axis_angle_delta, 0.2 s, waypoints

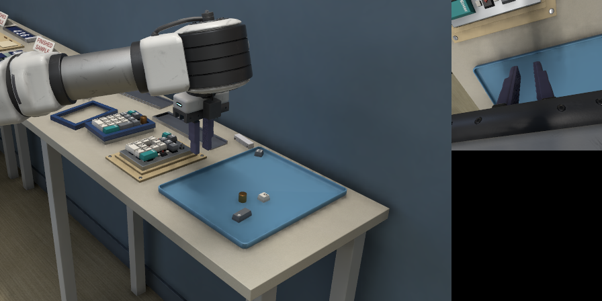R 689 146 73, 0 0 -100, 98 22 0, 21. Base. Camera 225 -798 593, 43 78 -45, 88 -47 3

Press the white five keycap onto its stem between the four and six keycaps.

position: 2.8 -6.0 -0.1; rotation: -0.92 -0.07 -0.37 0.2
base: 0.0 0.0 0.0
